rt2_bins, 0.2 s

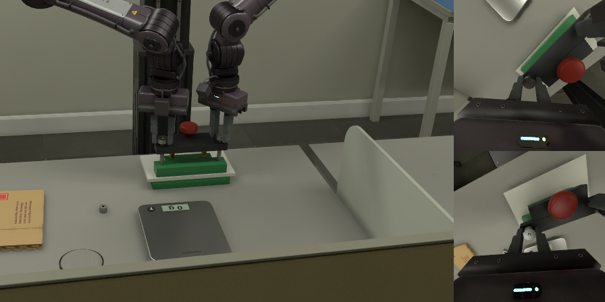R 409 -99 125, 0 0 -100, 30 95 0, 25. L 409 41 125, 0 1 -100, -79 -61 0, 25. Base. Camera 1963 -413 917, -85 26 -46, 26 96 7

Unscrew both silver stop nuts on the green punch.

0 128 128 128 128 128 210 255 128 128 128 128 127 210 254 128 128 128
